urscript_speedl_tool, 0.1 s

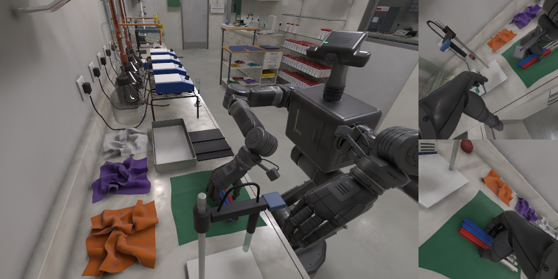R 61 524 415, 0 100 1, -95 0 -31, 35, tips 15 14 125, 21 64 126, 4 64 125, -12 62 122, -27 92 108. L 230 393 252, 0 100 0, 96 0 26, 96, tips 15 12 123, 21 -106 124, 4 -106 125, -13 -107 122, -28 -104 102. Base. Camera 547, 1 57 82, 100 -2 0

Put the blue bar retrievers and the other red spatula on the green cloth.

speedl(in_tool([0.000, 0.000, 0.000, 0.00, 0.00, 0.00]), a=5) # right
rq_move(155) # right
set_thumb([0.001, -0.013, 0.002]) # right
set_index([0.000, 0.000, 0.000]) # right
set_middle([0.000, 0.000, 0.000]) # right
set_ring([0.000, 0.014, 0.003]) # right
set_little([0.000, 0.000, 0.000]) # right
speedl(in_tool([0.000, 0.000, 0.000, 0.00, 0.00, 0.00]), a=5) # left
rq_move(0) # left
set_thumb([0.000, 0.000, 0.000]) # left
set_index([0.000, 0.000, 0.000]) # left
set_middle([0.000, 0.000, 0.000]) # left
set_ring([0.000, 0.000, 0.000]) # left
set_little([0.000, 0.000, 0.000]) # left
set_base([0.000, 0.000, 0.00])
